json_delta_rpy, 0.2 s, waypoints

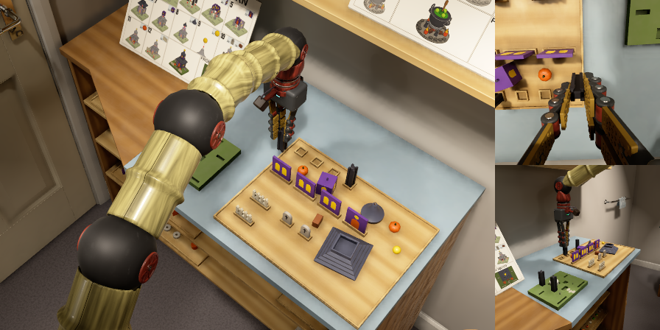R 799 -136 121, 1 0 -100, 42 91 0, 17. Base. Camera -185 -347 1305, 58 18 -80, 29 -96 0

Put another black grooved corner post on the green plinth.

{"arm": {"position": {"x": 3.3, "y": 107.9, "z": -4.1}, "rotation": {"roll": 0.5, "pitch": -0.1, "yaw": -0.4}, "grip": 0.10}, "base": {"forward": 0.0, "left": -0.1, "turn_left": 0.0}}
